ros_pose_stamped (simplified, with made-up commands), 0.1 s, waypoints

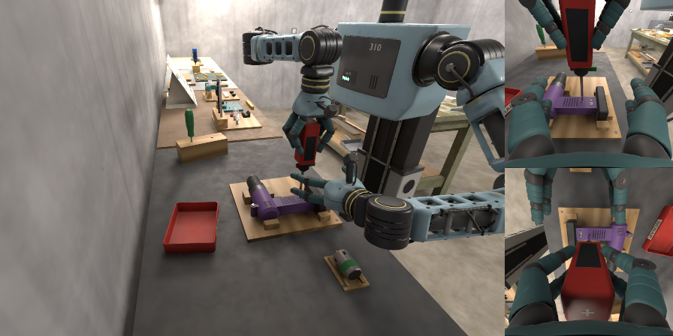R 353 97 219, 0 -2 -100, 99 -15 1, 33, tips 19 -25 130, 19 24 130, -19 24 130, -19 -27 130. L 350 165 155, -18 -95 -24, -98 19 1, 112, tips 19 66 131, 19 -66 131, -19 -66 131, -19 66 131. Base. Camera 727 577 489, -37 -79 -49, -91 42 1
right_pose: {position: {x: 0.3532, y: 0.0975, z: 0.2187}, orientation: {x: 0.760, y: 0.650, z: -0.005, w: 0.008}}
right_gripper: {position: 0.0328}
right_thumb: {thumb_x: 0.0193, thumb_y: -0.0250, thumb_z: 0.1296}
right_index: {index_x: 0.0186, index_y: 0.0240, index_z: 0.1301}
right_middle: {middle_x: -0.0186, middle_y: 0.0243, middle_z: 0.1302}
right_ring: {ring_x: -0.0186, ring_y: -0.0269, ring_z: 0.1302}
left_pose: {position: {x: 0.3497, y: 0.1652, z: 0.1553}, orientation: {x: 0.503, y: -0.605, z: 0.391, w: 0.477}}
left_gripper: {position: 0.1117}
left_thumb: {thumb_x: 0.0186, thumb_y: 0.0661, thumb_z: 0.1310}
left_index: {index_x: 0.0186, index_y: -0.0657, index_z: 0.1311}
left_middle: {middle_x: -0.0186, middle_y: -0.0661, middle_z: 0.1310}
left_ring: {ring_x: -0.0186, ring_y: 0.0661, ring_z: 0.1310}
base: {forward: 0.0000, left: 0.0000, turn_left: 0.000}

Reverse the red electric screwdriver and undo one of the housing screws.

right_pose: {position: {x: 0.3536, y: 0.0975, z: 0.2127}, orientation: {x: 0.763, y: 0.647, z: -0.001, w: 0.006}}
right_gripper: {position: 0.0190}
right_thumb: {thumb_x: 0.0187, thumb_y: 0.0015, thumb_z: 0.1184}
right_index: {index_x: 0.0186, index_y: -0.0148, index_z: 0.1093}
right_middle: {middle_x: -0.0186, middle_y: -0.0147, middle_z: 0.1093}
right_ring: {ring_x: -0.0186, ring_y: 0.0132, ring_z: 0.1103}
left_pose: {position: {x: 0.3503, y: 0.1653, z: 0.1551}, orientation: {x: 0.504, y: -0.606, z: 0.395, w: 0.472}}
left_index: {index_x: 0.0186, index_y: -0.0662, index_z: 0.1310}
left_middle: {middle_x: -0.0186, middle_y: -0.0662, middle_z: 0.1310}
base: {forward: -0.0002, left: -0.0001, turn_left: 0.000}
